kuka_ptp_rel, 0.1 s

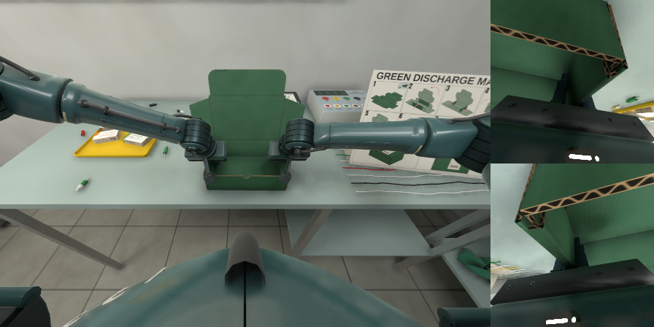R joints 88 36 -102 108 -126 72 -98, 522 -123 32, 51 -1 -86, 1 100 -1, 9. L joints 108 27 -126 108 62 -56 93, 519 108 32, 50 0 -86, 0 100 0, 18. Torso joints 359. Base. Head 0 46. Camera 110 0 439, 70 0 -72, 0 -100 0

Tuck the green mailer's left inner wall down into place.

R: GRIP(7.7)
L: PTP_REL {A1 0.12, A2 0.07, A3 -0.57, A4 0.04, A5 -0.26, A6 0.55, A7 0.24}
L: GRIP(9.2)
